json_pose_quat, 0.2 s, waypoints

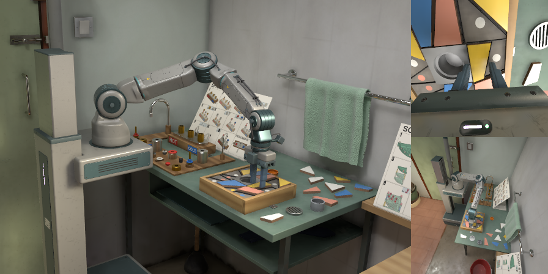R 370 -491 68, -1 0 -100, -1 -100 0, 37. Base. Camera -771 -1617 717, 60 75 -29, 79 -62 3
{"arm": {"position": [0.370, -0.491, 0.068], "rotation": [0.002, 1.000, -0.007, -0.003], "gripper": 0.037}, "base": [0.000, 0.000, 0.000]}

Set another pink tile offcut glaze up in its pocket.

{"arm": {"position": [0.370, -0.490, 0.082], "rotation": [0.002, 1.000, 0.002, -0.003]}}
